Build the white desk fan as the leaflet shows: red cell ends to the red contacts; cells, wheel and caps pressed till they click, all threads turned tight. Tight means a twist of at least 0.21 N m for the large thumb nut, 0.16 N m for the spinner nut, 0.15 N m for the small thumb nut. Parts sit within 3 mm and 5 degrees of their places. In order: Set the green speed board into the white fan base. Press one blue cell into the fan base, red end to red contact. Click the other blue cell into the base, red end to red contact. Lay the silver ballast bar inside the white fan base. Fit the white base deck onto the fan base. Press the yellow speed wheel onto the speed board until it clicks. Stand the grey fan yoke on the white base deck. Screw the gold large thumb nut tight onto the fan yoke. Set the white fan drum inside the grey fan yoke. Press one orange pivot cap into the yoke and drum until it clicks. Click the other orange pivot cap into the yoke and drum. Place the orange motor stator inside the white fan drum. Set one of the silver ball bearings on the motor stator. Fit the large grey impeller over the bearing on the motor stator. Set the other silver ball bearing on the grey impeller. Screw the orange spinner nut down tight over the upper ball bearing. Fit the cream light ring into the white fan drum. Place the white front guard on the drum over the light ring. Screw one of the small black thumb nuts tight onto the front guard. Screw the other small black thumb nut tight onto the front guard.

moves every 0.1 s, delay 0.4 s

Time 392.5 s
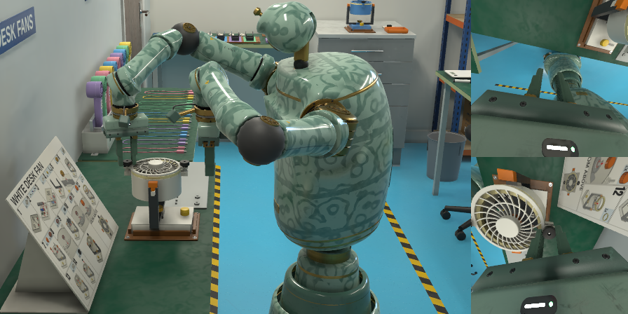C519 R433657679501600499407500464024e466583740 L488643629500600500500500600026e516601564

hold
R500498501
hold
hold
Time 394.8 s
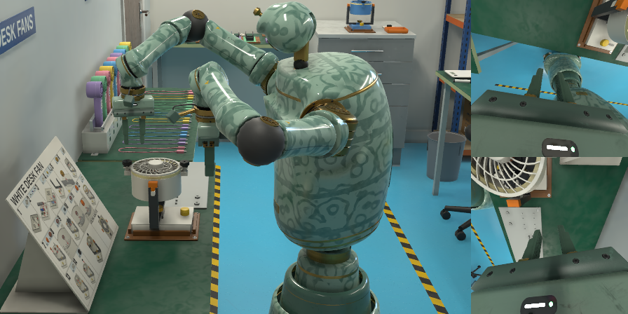C519 R433653712500600499403500474033e471578768 L488643629500600500500500600026e516601564

R503504555e520521539
R502504553502500500500e520526537
R502504550e519525531
R502503539e516520523
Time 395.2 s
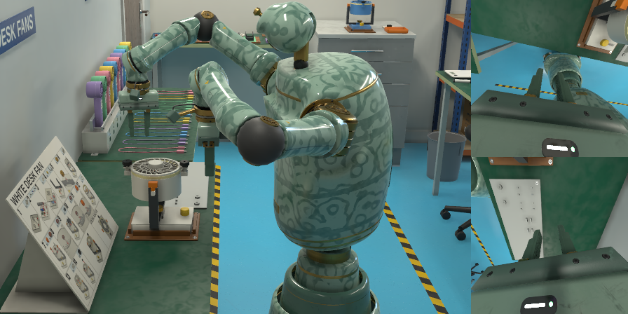C519 R433655735500600498403500474033e479581786 L488643629500600500500500600026e516601564

R501501526e511510513
R500500512
hold
hold
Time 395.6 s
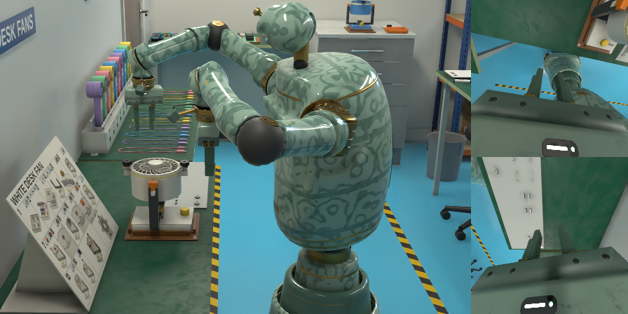C519 R434656756500600500403500474033e487591802 L488643629500600500500500600026e516601564

hold
hold
hold
hold
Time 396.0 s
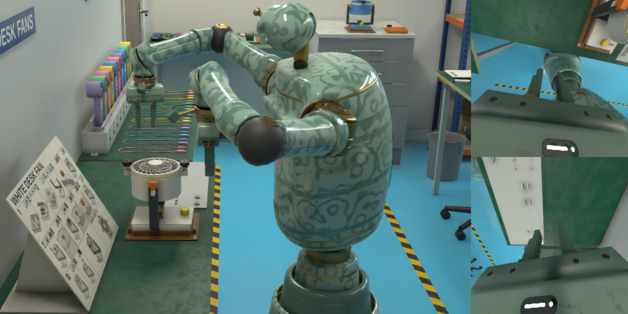C519 R434657761500600500403500474033e490594806 L488643629500600500500500600026e516601564

hold
hold
hold
hold
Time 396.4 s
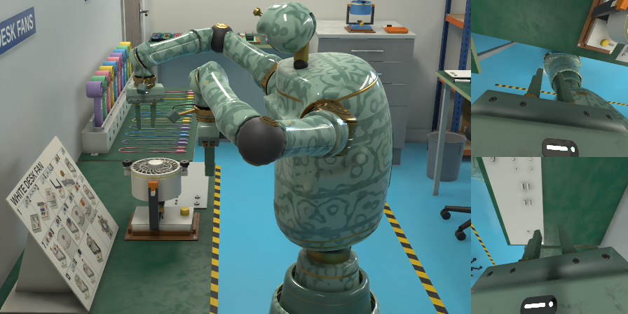C519 R434657761500600500403500474033e490593806 L488643629500600500500500600026e515601564

hold
hold
hold
hold
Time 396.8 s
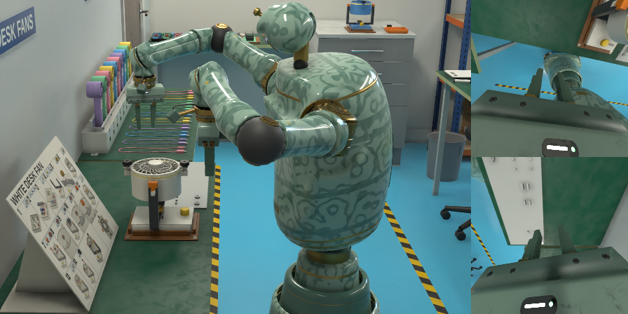C519 R434657761500600500403500474033e490593806 L488643629500600500500500600026e515601564

done
